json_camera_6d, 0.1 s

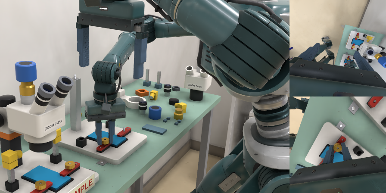R -119 128 1107, -4 94 35, -94 8 -34, 25. L -64 -58 691, -5 93 35, -87 -21 44, 110. Base. Camera 541, 4 -94 -35
{"right": {"position": [-0.119, 0.128, 1.107], "rotation": [0.348, 0.341, -0.873, -0.936, 0.084, -0.341], "gripper": 0.025}, "left": {"position": [-0.064, -0.058, 0.691], "rotation": [-0.485, 0.286, -0.827, -0.873, -0.213, 0.438], "gripper": 0.110}, "base": [0.000, 0.000, 0.000]}

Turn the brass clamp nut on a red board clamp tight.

{"right": {"position": [-0.119, 0.128, 1.107], "rotation": [-0.158, 0.337, -0.928, -0.986, -0.095, 0.134], "gripper": 0.000}, "left": {"position": [-0.064, -0.057, 0.691], "rotation": [-0.485, 0.286, -0.827, -0.873, -0.213, 0.438], "gripper": 0.110}, "base": [0.000, 0.000, 0.000]}
